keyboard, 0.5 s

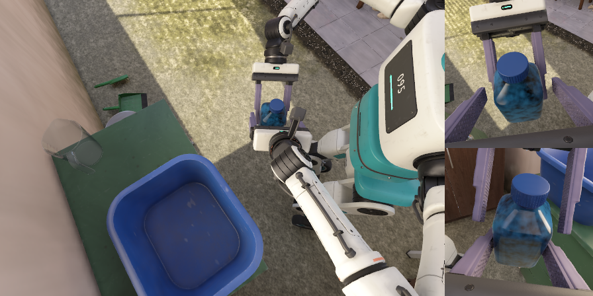R 139 634 341, -5 57 -82, -100 0 6, 70. L 138 598 330, 4 65 76, 100 0 -6, 108. Camera 767, -1 93 37, 100 1 0

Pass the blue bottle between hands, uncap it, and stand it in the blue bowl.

R> x10 L> x47
